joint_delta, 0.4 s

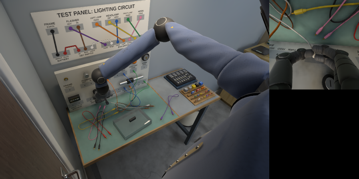R joints 92 16 -123 91 -61 -30 88, 886 -85 64, 48 -19 -85, 23 97 -8, 0, tips 0 -12 160, 15 3 161, -15 12 162. Torso joints 875. Base. Camera 110 247 912, 57 -47 -68, -62 -79 3

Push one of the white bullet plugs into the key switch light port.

R508485498481483503537500t500527478i500480485m500476484 T493 B500500500
